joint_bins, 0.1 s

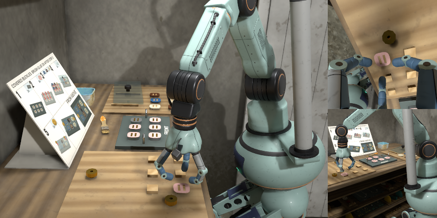R joints -54 25 98 -11 52 105, 286 402 53, -1 -1 -100, 71 -70 0, 49, tips 0 -33 133, 28 16 133, -28 16 133. Torso joints 150. Base. Camera 361 1170 539, -3 -93 -36, -100 2 3

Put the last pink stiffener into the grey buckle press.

128 129 127 128 128 129 88 128 128 128 128 128 128 128 128 128 128 128 128 128
